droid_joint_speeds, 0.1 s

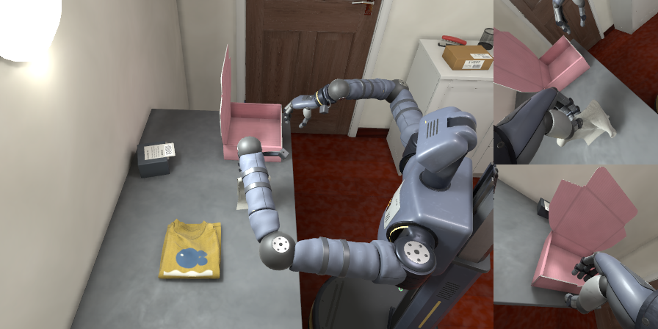R joints 92 71 -71 122 65 -77 52, 524 -287 965, 17 0 -98, 98 1 17, 39, tips 15 20 124, 21 74 125, 4 74 125, -13 75 122, -28 76 109. L joints 95 23 -79 80 99 -74 -13, 569 14 931, -4 11 -99, -32 94 12, 0, tips 17 -42 123, 22 -56 126, 4 -53 125, -13 -49 122, -28 -50 110. Torso joints 533. Base. Camera 255 853 1879, 27 -66 -70, -92 -39 1

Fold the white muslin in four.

[0.00, 0.00, 0.00, 0.00, 0.00, 0.00, 0.00, 0.59, 0.000, 0.000, 0.000, 0.000, 0.000, 0.000, 0.000, 0.000, 0.000, 0.000, 0.000, 0.000, 0.000, 0.000, 0.000, -0.03, 0.30, 0.22, 0.14, 0.11, 0.08, -0.10, 1.00, 0.000, 0.000, 0.000, 0.000, 0.000, 0.000, 0.000, 0.000, 0.000, 0.000, 0.000, 0.000, 0.000, 0.000, 0.000, 0.000, 0.000, 0.000, 0.00]
